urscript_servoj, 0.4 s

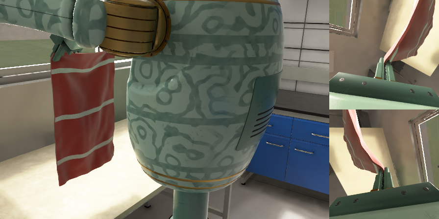R joints 86 55 -71 126 91 -96 10, 475 -190 586, 65 17 -74, 75 -7 65, 3. L joints 100 29 -91 121 87 -105 39, 473 68 568, 70 -6 -71, -71 -8 -70, 3. Torso joints 612. Base. Camera -388 700 684, 55 -79 -27, -82 -58 3
servoj([1.5036, 0.9574, -1.2435, 2.2056, 1.5828, -1.6668, 0.1726]) # right
rq_move(248) # right
servoj([1.7379, 0.5137, -1.5942, 2.1118, 1.5117, -1.8253, 0.6892]) # left
rq_move(248) # left
set_torso([0.612])
set_base([0.000, 0.000, 0.0000])

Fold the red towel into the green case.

servoj([1.4030, 1.0607, -1.1676, 2.2388, 1.5135, -1.4414, -0.0687]) # right
rq_move(255) # right
servoj([1.8093, 0.4858, -1.6070, 2.0976, 1.6026, -1.8963, 0.6680]) # left
rq_move(255) # left
